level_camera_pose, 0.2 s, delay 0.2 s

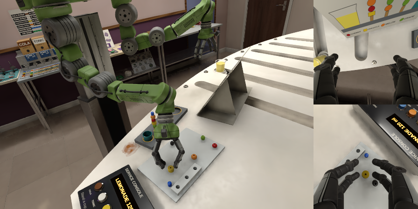R -27 531 441, -3 84 -54, -100 0 6, 31, tips 19 -23 147, 18 23 146, -18 24 147, -18 -24 147. L 257 354 1103, 0 100 0, -79 0 -62, 126, tips 18 74 147, 18 -74 147, -18 -74 147, -18 74 147. Base. Camera 595, -7 52 85, 99 14 0
R493633360497584446400500506031t500500500i500500500m500500500r500500500 L564588526500600500421500438126t500500500i500500500m500500500r500500500 B500500500

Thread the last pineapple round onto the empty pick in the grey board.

R493639361497584446400500506030
